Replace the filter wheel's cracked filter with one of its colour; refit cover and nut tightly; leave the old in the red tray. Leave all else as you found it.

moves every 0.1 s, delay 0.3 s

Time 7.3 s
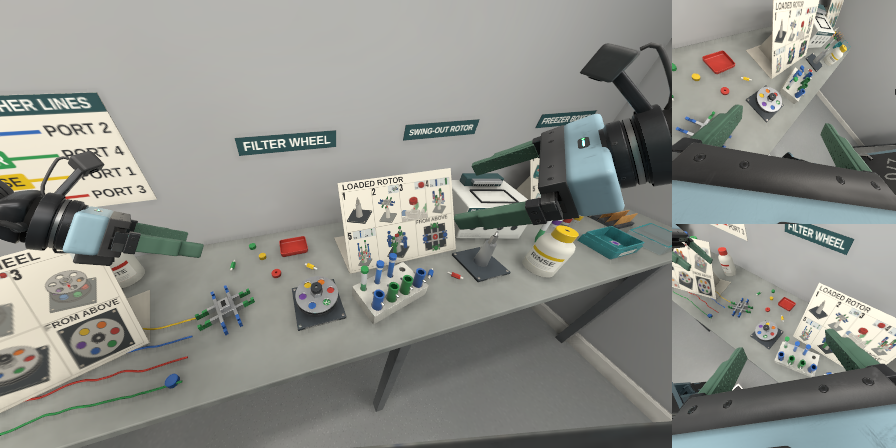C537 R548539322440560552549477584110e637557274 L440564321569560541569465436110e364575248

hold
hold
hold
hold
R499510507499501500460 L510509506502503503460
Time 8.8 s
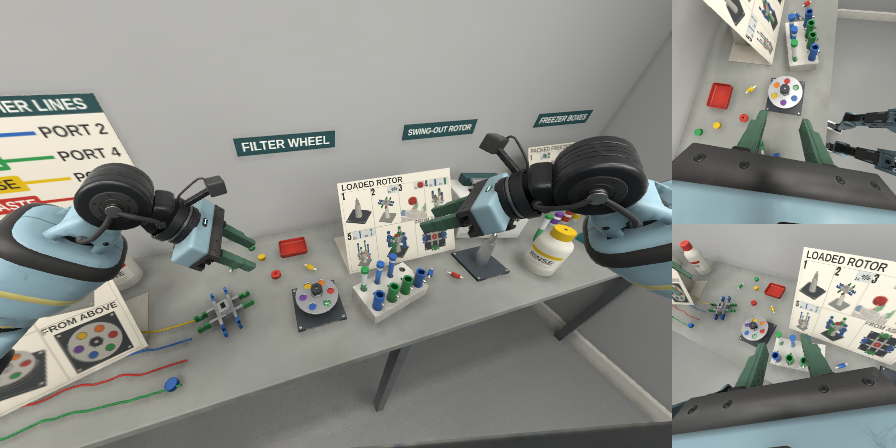C537 R546569343446568550565496576046e631570278 L461584333547584528513524404046e383578277

R499519514 L524523512506538521500
R500509507500500500500 L524522512505539519500
L524522512503539518500
L523523512501540517500
L523524512499540516500
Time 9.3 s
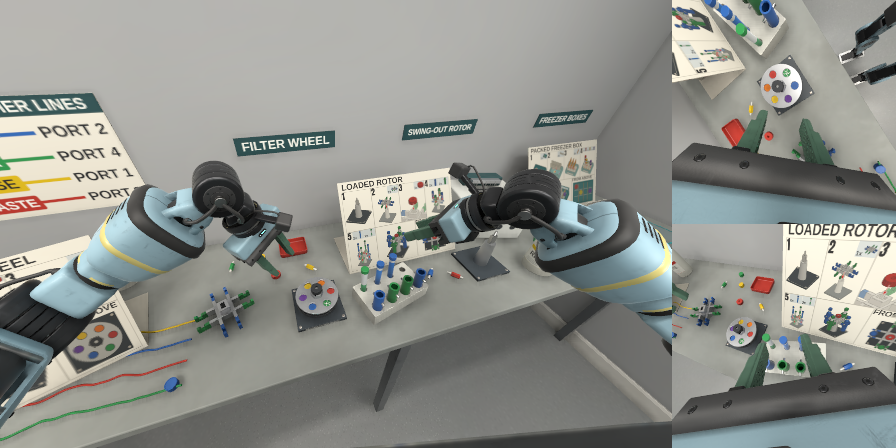C537 R545582353448569550569500573046e628576280 L474596339525596514439526425046e400573292

L522531511497536514500
L520536510497530511500
L513534507498518506500
L506526503499507502500
L501514500
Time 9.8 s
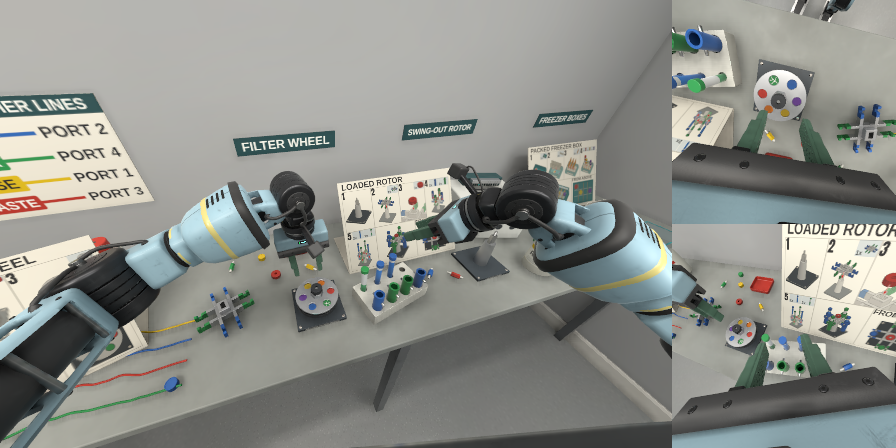C537 R545582353448570550569500572046e628576280 L485612346502600501402502481046e421569302

hold
L500500500
hold
R500501500
L500500500e498496501
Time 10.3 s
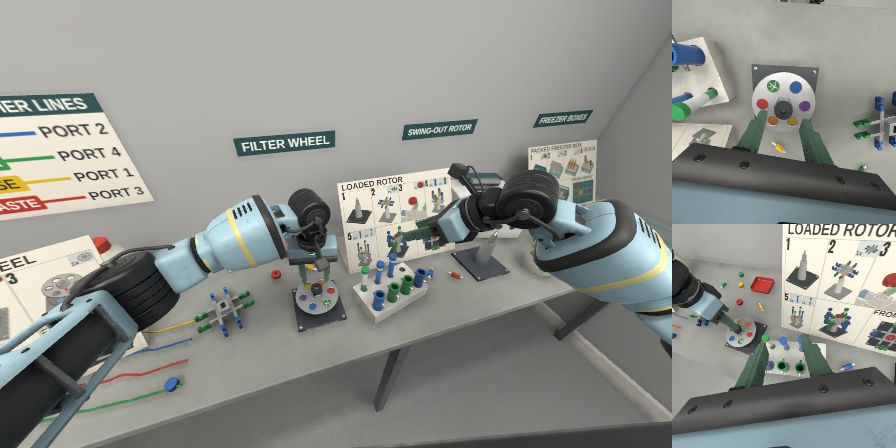C537 R545582353448569550569500573046e628576280 L487619347500600500401500487046e424572302

Le497489502
L501500500500501500500e496483503
Le497482503
L500501499
hold
hold
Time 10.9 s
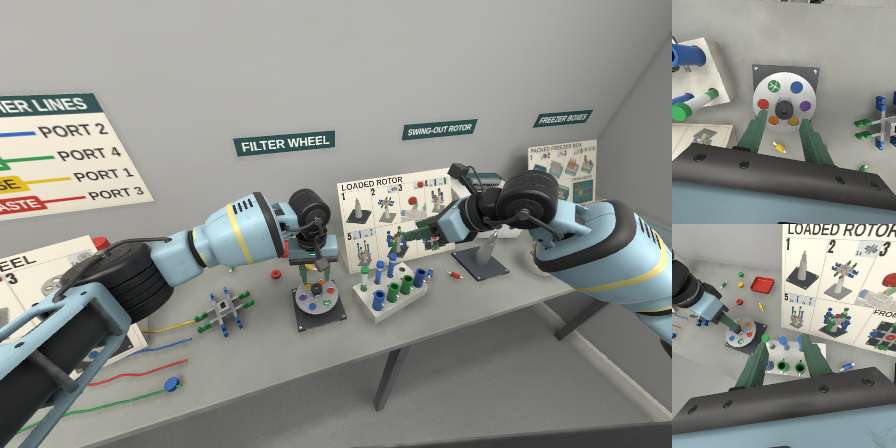C537 R545582353448569550569500573046e628576280 L487619347500600500401500488046e423566303

hold
L499512501500500500496
L499525502
L499530502
L500524502
L500514501
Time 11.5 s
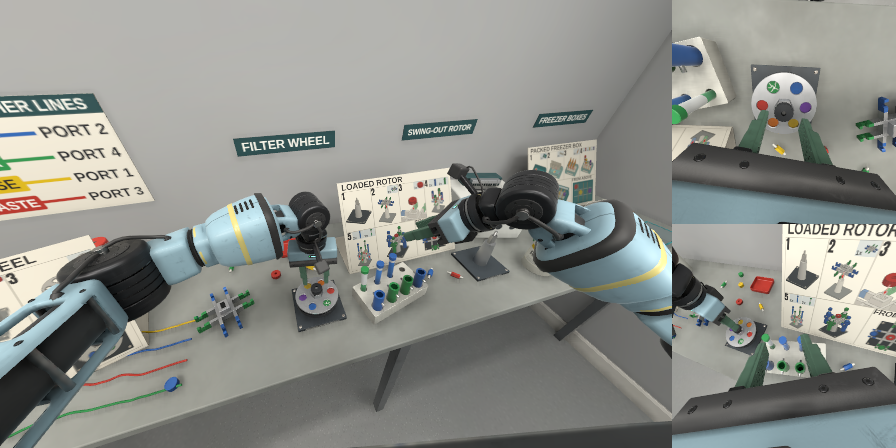C537 R545582353448569550569500573046e628576280 L486624347500600500401500488042e423568303

hold
hold
L500500500500500499460
L500500500500500499460
L500500500500500500465
